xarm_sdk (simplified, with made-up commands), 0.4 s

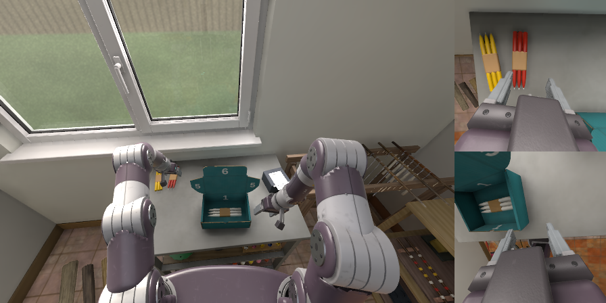R 386 -164 130, 16 31 -94, 4 -95 -31, 66. L 632 302 104, 40 -4 -92, -10 -100 0, 70. Base. Camera 26 0 854, 72 0 -69, 0 -100 0
right.set_servo_cartesian([386.4, -163.9, 130.1, -161.8, -9.2, -0.8])
right.set_gripper_position(598)
left.set_servo_cartesian([632.0, 301.7, 103.9, -179.8, -23.5, -5.6])
left.set_gripper_position(637)
base.move(0.0, 0.0, 0.0)

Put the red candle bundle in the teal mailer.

right.set_servo_cartesian([386.3, -163.8, 130.0, -161.8, -9.1, -0.8])
left.set_servo_cartesian([681.5, 329.0, 55.9, -179.9, -24.5, 4.9])
base.move(-0.1, -0.1, 0.0)
